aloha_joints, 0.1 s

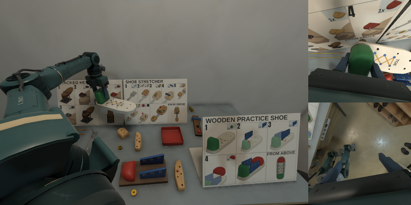R joints 28 128 -10 121 130 -91 18, 268 -398 401, 0 0 -100, 0 -100 0, 110. L joints 110 90 -108 62 89 -93 -5, 327 697 222, -1 0 -100, 39 -92 0, 55. Torso joints 441. Base. Head 43 34. Camera 94 61 587, 60 56 -56, 68 -73 0
[1.928, 1.563, -1.880, 1.080, 1.547, -1.620, -0.081, 0.50, 0.491, 2.237, -0.183, 2.106, 2.267, -1.584, 0.309, 1.00, 0.441, 0.000, 0.000, 0.000, 0.749, 0.600]

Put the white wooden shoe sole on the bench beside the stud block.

[1.933, 1.566, -1.875, 1.079, 1.551, -1.627, -0.085, 0.41, 0.501, 2.237, -0.190, 2.109, 2.266, -1.585, 0.307, 1.00, 0.441, -0.031, 0.034, 0.043, 0.749, 0.600]
